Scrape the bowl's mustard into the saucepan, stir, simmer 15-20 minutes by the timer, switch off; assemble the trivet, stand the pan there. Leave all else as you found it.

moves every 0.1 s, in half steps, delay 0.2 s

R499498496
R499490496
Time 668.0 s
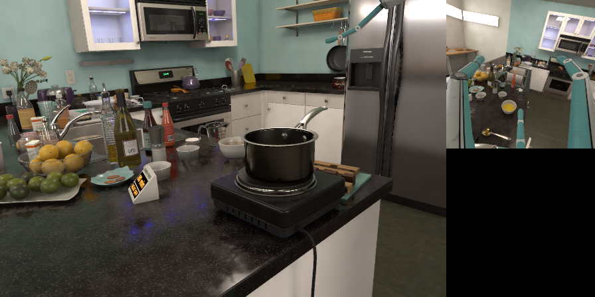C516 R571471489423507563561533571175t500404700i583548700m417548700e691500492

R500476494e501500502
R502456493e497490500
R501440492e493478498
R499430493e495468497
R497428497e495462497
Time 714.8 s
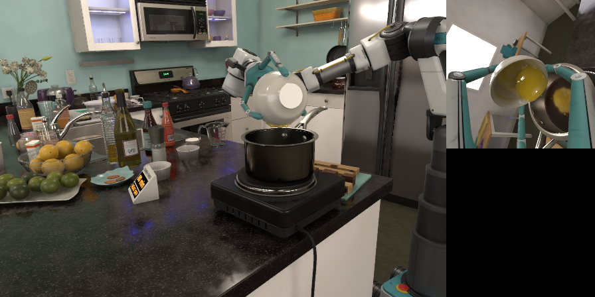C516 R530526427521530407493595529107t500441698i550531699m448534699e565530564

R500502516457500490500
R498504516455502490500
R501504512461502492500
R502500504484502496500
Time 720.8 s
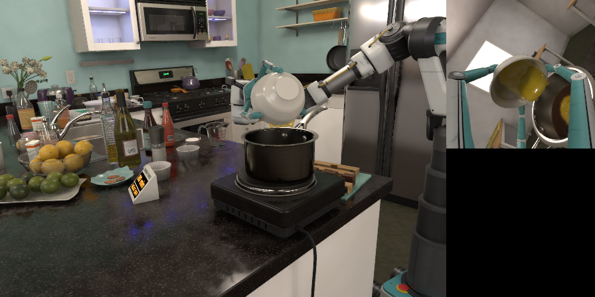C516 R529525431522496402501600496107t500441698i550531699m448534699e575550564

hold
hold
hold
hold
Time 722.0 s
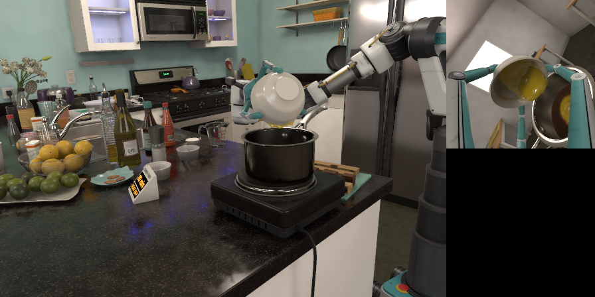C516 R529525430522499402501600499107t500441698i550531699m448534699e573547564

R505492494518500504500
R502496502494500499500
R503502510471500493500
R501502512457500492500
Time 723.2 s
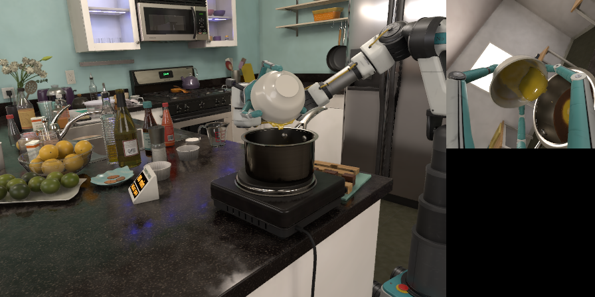C516 R529525430522496402501600497107t500441698i550531699m448534699e573547564

R504496496518500504500
R502498504490500497500
R501502510469500493500
R499500514457500490500
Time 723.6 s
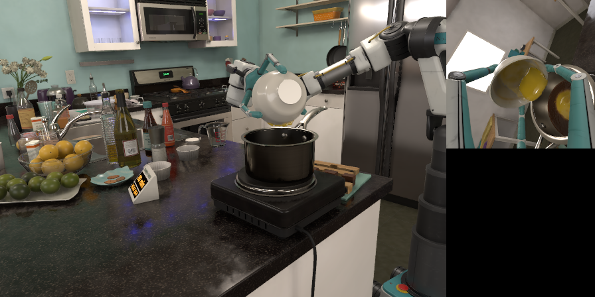C516 R529525429522515403497599514107t500441698i550531699m448534699e569539566

R501500512455500489500
R501502510461502492500
R504498502484502496500
R504496496510502503500
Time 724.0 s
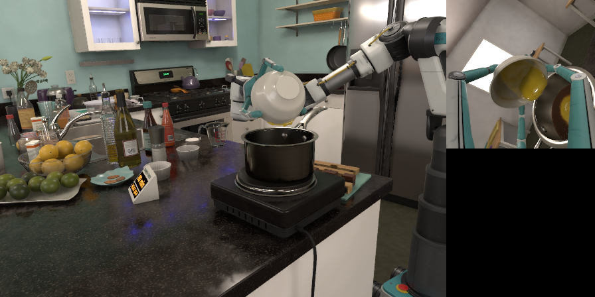C516 R529524431522492403502600492107t500441698i550531699m448534699e576552562

R505490490531500507500
R507492489543500510500
R505492488545500511500
R505494490539500510500
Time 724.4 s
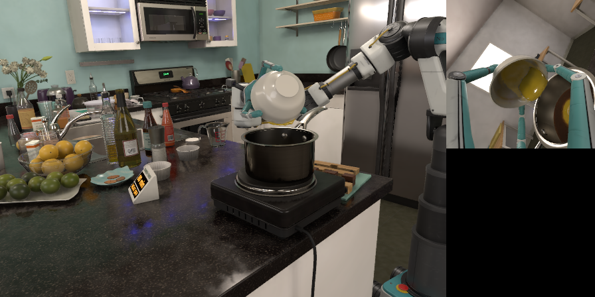C516 R529525430521497402501600497107t500441698i550531699m448534699e573547565

R502496496514500503500
R502498504486500497500
R501502510465500492500
R501502512455500489500
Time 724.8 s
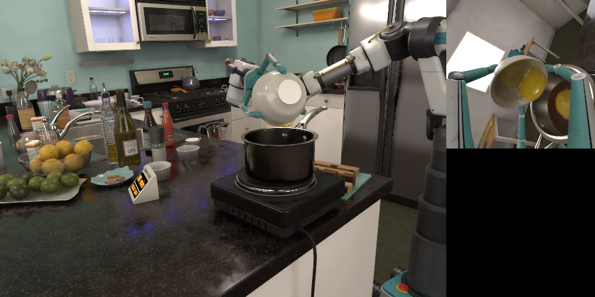C516 R529525429521514403497599514107t500441698i550531699m448534699e569539566

R501502512455500489500
R501500510465500492500
R502496502488500499500e511514495
R505494494516502504500
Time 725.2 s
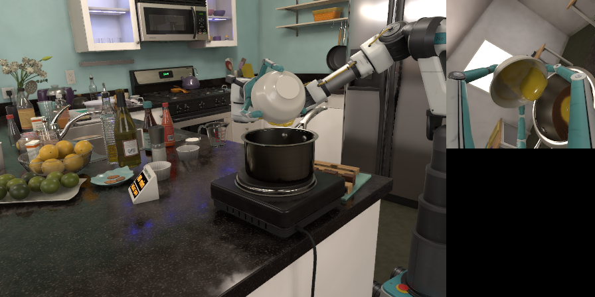C516 R529525431522491403502600491107t500441698i550531699m448534699e576553562

R505490488535500508500
R507492489545500511500
R505492488543500510500
R503494490535502508500
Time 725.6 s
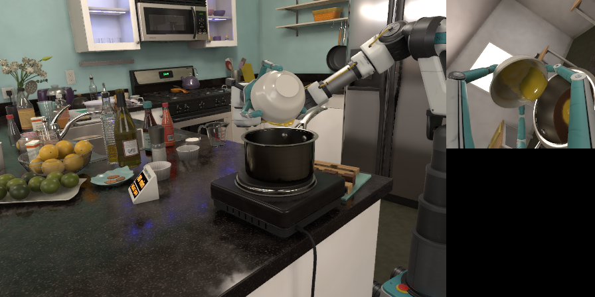C516 R529525430522498402501600498107t500441698i550531699m448534699e572545565

R502496498510502503500
R501498506484500496500
R503502510465500492500
R501502512455500489500
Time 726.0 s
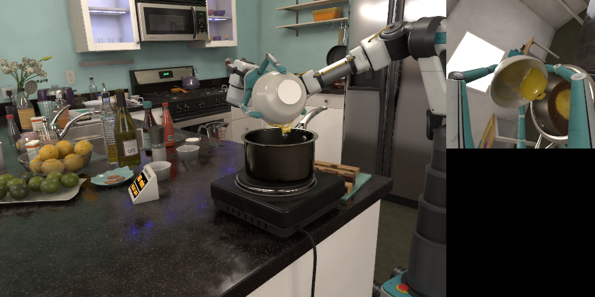C516 R529525429521514403497599513107t500441698i550531699m448534699e569539567

R501502512455500489500
R501502512459500492500
R501500508470500495500
hold
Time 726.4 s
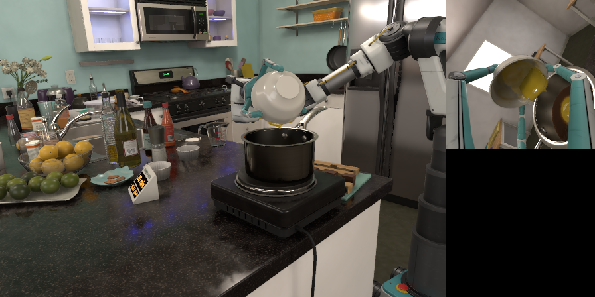C516 R529524431522490403502600491107t500441698i550531699m448534699e576552563

hold
hold
hold
R504496498
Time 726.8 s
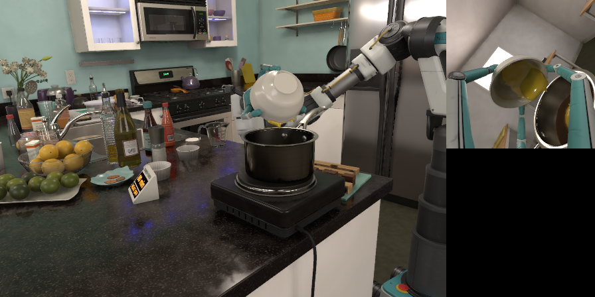C516 R528524432521480404504598481107t500441698i550531699m448534699e579556561

hold
hold
hold
hold
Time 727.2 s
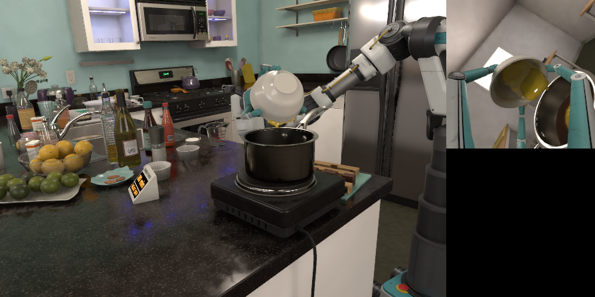C516 R528524432521480404504598481107t500441698i550531699m448534699e579556561

hold
hold
hold
hold
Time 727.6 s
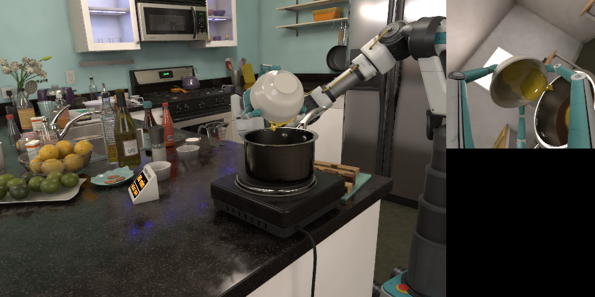C516 R529524432521480404504598481107t500441698i550531699m448534699e579556561

hold
hold
hold
hold
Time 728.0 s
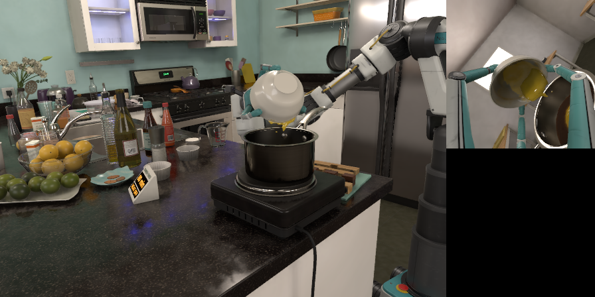C516 R529524432521480404504598481107t500441698i550531699m448534699e579556561

hold
hold
Ri452472489m549469490
hold
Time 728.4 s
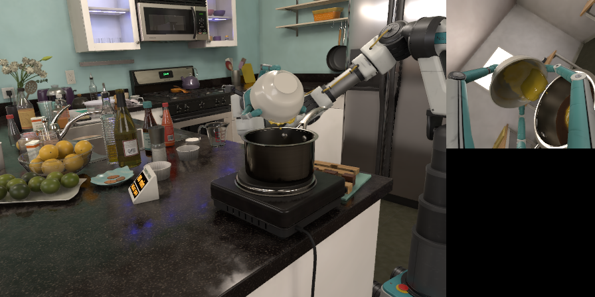C516 R529524432521480404504598481107t500441698i550531699m448534699e579556561

hold
hold
hold
hold
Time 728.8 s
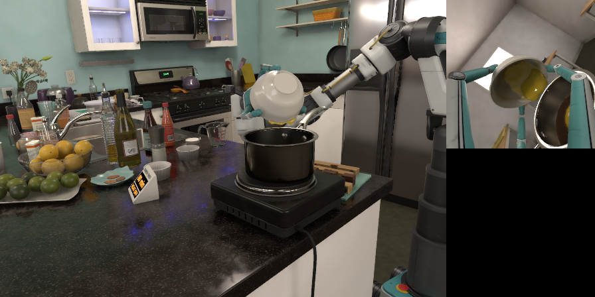C516 R529524432521480404504598481107t500441698i550531699m448534699e579556561

hold
hold
hold
Rt500537496i453471490m549470490
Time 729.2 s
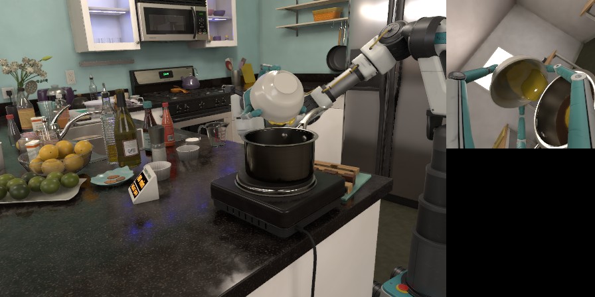C516 R529524432521480404504598481107t500441698i550531699m448534699e579556561

hold
hold
hold
hold
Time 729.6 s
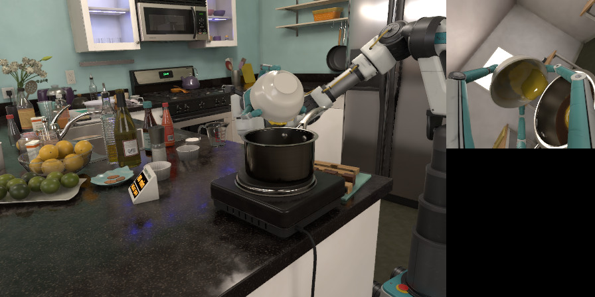C516 R529524432521480404504598481107t500441698i550531699m448534699e579556561

hold
hold
hold
R504494496512500501500
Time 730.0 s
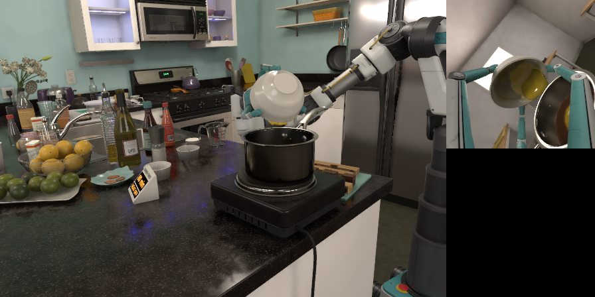C516 R529524432521480404504598481107t500441698i550531699m448534699e579556561

R507494493526500505500
R507492491537500510500
R505492488541502510500
R503494492533502507500
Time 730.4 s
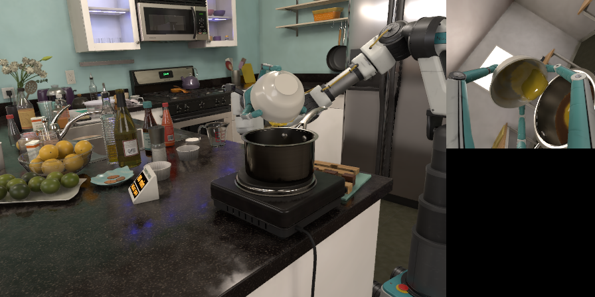C516 R529524431522488403503599488107t500441698i550531699m448534699e575551563

R502494496518500504500
R502498502492500499500
R503498506470500495500
R503500508457500490500
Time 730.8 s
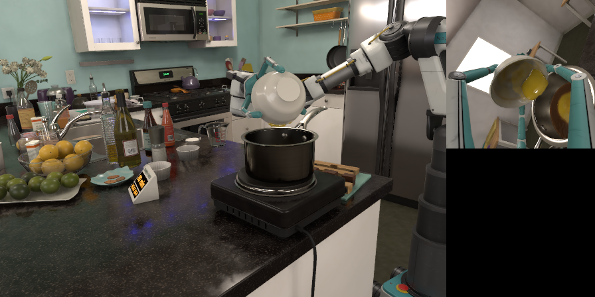C516 R529525430521505402499600505107t500441698i550531699m448534699e571544566

R501498508455500489500
R501498506
R502498502488500499500
R502496498512500503500
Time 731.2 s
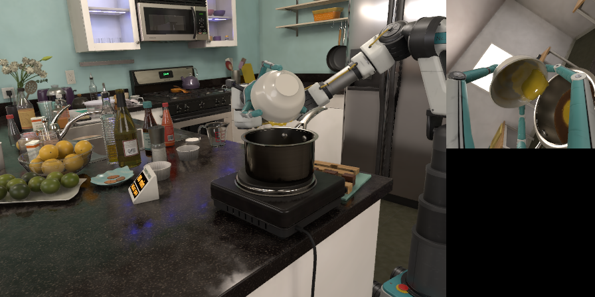C516 R529524431521483404504599484107t500441698i550531699m448534699e578556561

R507494493531500507500
R507492489543500510500
R505494490545502511500
R505496494529500507500
